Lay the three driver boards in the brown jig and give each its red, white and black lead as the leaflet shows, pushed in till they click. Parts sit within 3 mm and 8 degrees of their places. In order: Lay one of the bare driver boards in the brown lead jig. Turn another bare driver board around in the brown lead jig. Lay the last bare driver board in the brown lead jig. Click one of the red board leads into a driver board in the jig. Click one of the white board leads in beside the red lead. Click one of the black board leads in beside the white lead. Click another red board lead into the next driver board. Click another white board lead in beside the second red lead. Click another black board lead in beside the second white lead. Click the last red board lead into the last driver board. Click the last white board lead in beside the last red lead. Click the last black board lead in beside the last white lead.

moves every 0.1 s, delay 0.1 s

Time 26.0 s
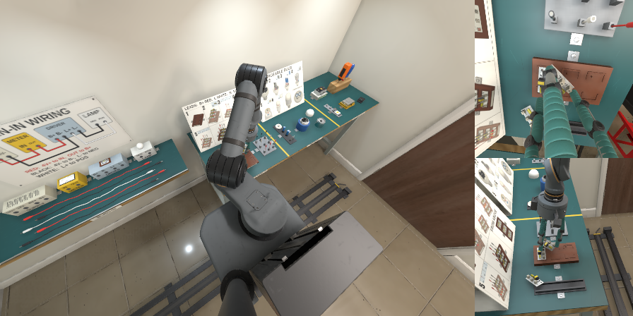C558 R510705398490599513597513477061e510578368

R502503490502533509500
R501504491501531509500
R499504494501527508500
R499505497501524508500
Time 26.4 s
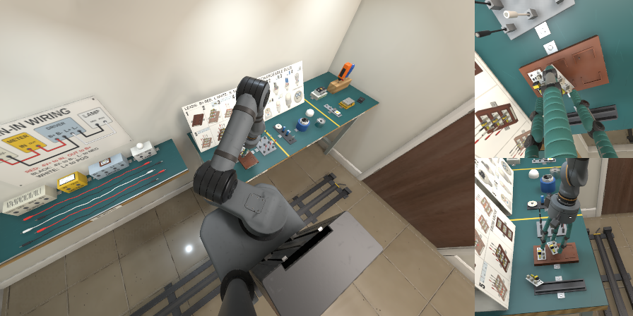C558 R510706393485596523570526434061e511581356

R500506499500515505500
R500505500
R500504500
hold
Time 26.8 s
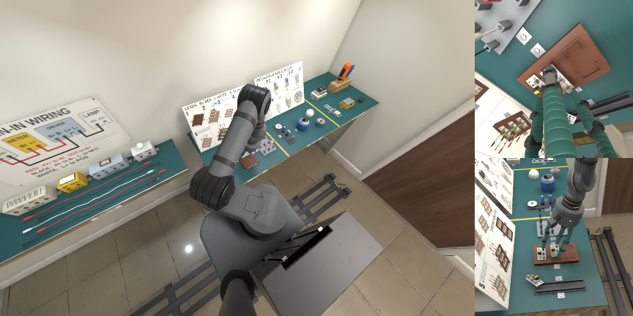C558 R510709392483595527550532420061e512584353

hold
R501502501496500499500
R502504502493500498500
R502504502495499498500
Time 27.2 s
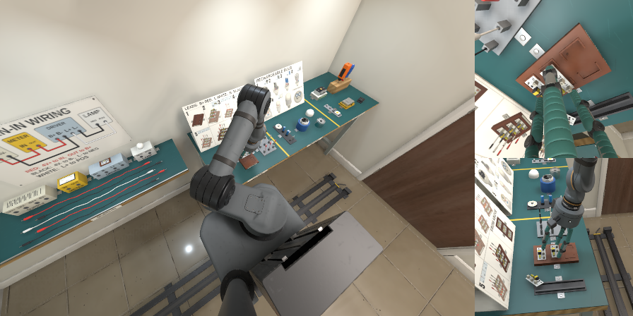C558 R510709392484596525551530419061e512584356

R500504500
R500503498500500500500
R500503498
R501503502
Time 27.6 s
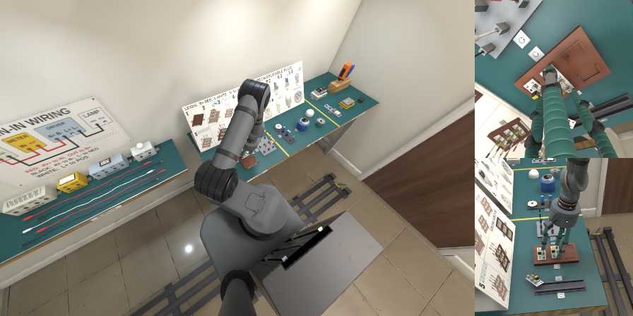C558 R510711392486597521552525418061e513584360

R501502504
R500501503502500500500
R501501502505500501500
R500502501505500501500
